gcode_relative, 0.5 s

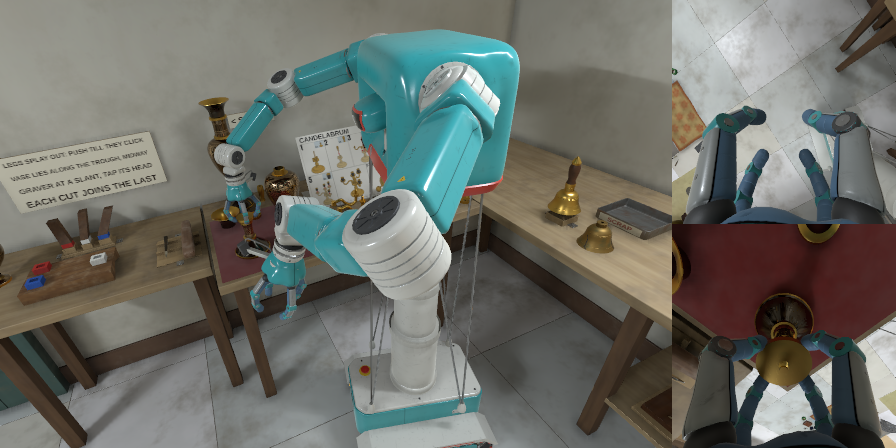R 517 -227 134, 0 0 -100, -26 97 0, 51, tips 0 -33 122, 33 0 122, 0 32 122, -32 0 122. L 393 283 205, 34 -1 -94, 42 -90 16, 56, tips 0 35 123, 34 0 123, 0 -34 123, -34 0 123. Base. Camera 294 861 735, -6 -85 -53, -99 12 -9

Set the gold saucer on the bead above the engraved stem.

T1 G91 G1 X0.2 Y-0.4 Z5.9 A0.0 B0.0 C0.0 S66.9
T1 M100 (thumb) 0.0 -17.5 3.8
T1 M100 (index) 17.8 0.0 3.3
T1 M100 (middle) 2.5 22.7 6.0
T1 M100 (ring) -23.1 0.0 6.1
T2 G91 G1 X0.0 Y0.0 Z0.0 A0.0 B0.0 C0.0 S56.0
